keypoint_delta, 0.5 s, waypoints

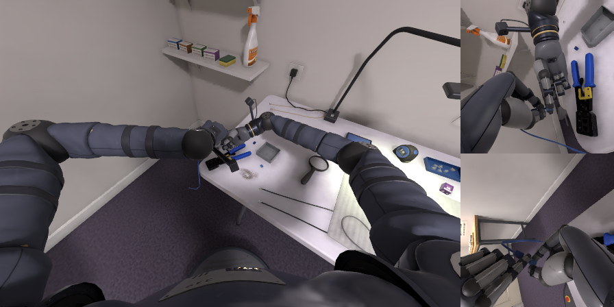R -50 447 386, -65 -1 -76, -60 62 51, 0, tips 15 36 124, 16 56 125, 7 44 66, -10 40 58, -21 40 53. L -61 426 385, -27 89 36, -53 17 -83, 0, tips 15 -40 124, 16 -52 126, 6 -45 63, -10 -43 56, -22 -42 50. Base. Head -6 52. Camera 1320, 0 78 62, 100 0 0

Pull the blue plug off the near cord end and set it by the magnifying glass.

R502502499t500507498i501493497m500502497r499503497l500501498 Lt502491497i502509497m500500500r500500500l500500500 B500500500
